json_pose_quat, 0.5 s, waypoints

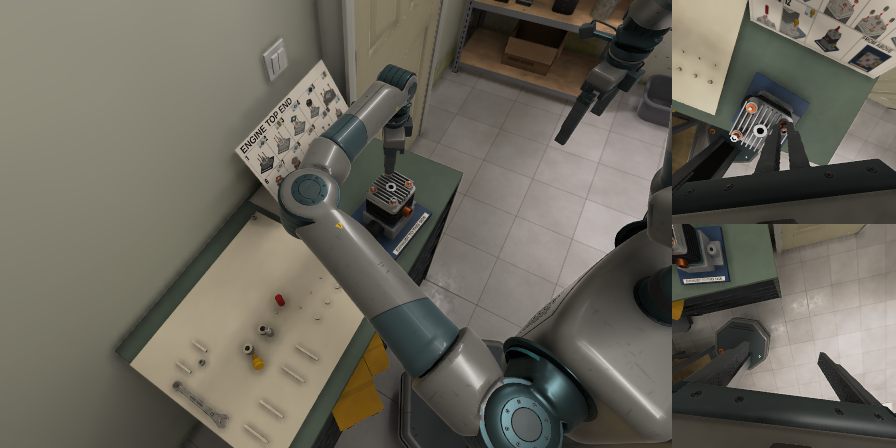R 354 -401 327, 0 0 -100, 0 -100 0, 128. L 622 -60 202, 0 0 -100, 78 -62 0, 12. Base. Camera 168 412 988, 44 -27 -86, -62 -78 -6
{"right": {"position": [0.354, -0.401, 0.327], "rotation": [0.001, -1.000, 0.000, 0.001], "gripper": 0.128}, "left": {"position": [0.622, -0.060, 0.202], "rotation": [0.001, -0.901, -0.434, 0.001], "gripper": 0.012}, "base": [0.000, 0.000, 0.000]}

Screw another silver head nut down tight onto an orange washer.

{"right": {"rotation": [0.001, -1.000, 0.000, 0.000]}, "left": {"position": [0.622, -0.060, 0.194], "rotation": [-0.001, -0.902, -0.433, 0.000], "gripper": 0.000}}
